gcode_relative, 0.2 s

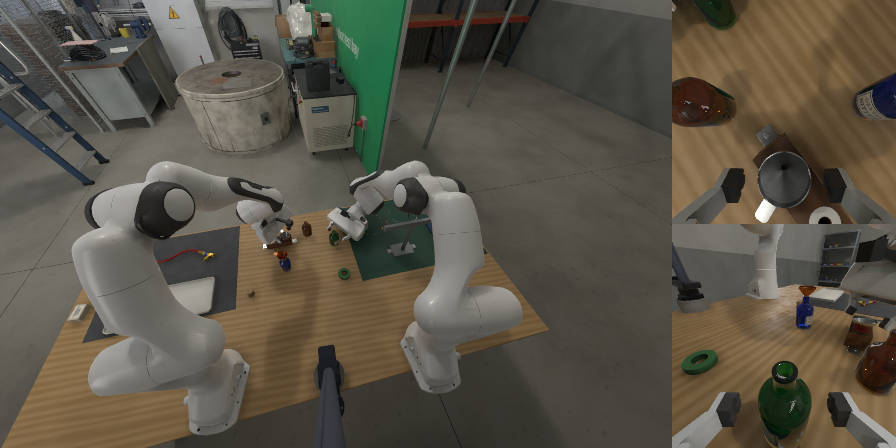R 550 -99 909, -62 77 -15, 78 62 0, 74. L 574 145 919, -26 -41 -87, -85 53 0, 67. Camera -84 -10 1758, 63 -9 -77, -14 -99 0

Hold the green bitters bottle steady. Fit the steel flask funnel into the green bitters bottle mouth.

T1 G91 G1 X-5.8 Y7.2 Z-2.9 A-0.3 B0.4 C-2.0 S74.0
T2 G91 G1 X-0.9 Y-0.8 Z-7.1
